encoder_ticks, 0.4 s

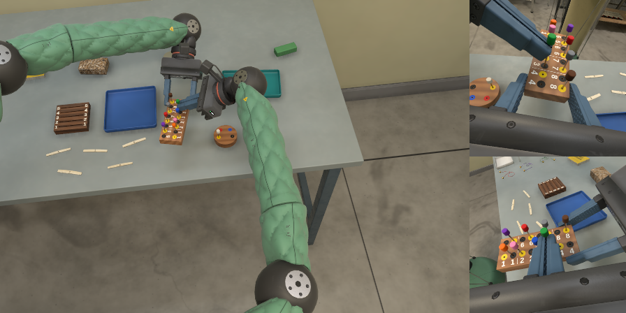R joints 78 -3 -77 53 -51 76 -79, 829 353 163, -50 70 -50, 81 59 2, 1. L joints 98 39 -124 57 -25 110 -131, 845 391 128, -69 -51 -50, -59 80 0, 60. Torso joints 639. Camera 407 -262 1074, 37 37 -85, 68 -73 -2
2932,2018,1176,2654,1469,2909,1147,1,3161,2494,639,2700,1768,3304,553,60,639

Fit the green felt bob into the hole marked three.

2929,2018,1176,2654,1468,2908,1145,3,3161,2494,639,2699,1769,3306,553,50,639
